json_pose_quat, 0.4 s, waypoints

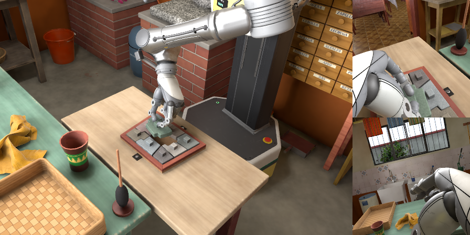R 512 -101 1009, 42 75 -51, 89 -23 39, 104, tips 9 -10 133, 25 112 135, 7 113 135, -11 113 131. L 641 263 750, 44 2 -90, 4 -100 0, 3, tips 17 -37 123, 19 -64 124, 7 -49 68, -11 -46 60. Camera 1040 878 1365, -47 -62 -63, -81 58 4
{"right": {"position": [0.512, -0.101, 1.009], "rotation": [0.145, -0.628, -0.603, -0.471], "gripper": 0.104, "thumb": [0.009, -0.010, 0.133], "index": [0.025, 0.112, 0.135], "middle": [0.007, 0.113, 0.135], "ring": [-0.011, 0.113, 0.131]}, "left": {"position": [0.641, 0.263, 0.750], "rotation": [0.004, -0.974, -0.019, -0.228], "gripper": 0.003, "thumb": [0.017, -0.037, 0.123], "index": [0.019, -0.064, 0.124], "middle": [0.007, -0.049, 0.068], "ring": [-0.011, -0.046, 0.060]}}

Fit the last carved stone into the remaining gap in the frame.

{"right": {"position": [0.512, -0.102, 1.009]}, "left": {"position": [0.632, 0.279, 0.732], "rotation": [0.028, -0.968, -0.105, -0.225], "gripper": 0.000, "thumb": [0.018, -0.052, 0.117], "index": [0.021, -0.051, 0.116], "middle": [0.007, -0.048, 0.068], "ring": [-0.011, -0.045, 0.061]}}
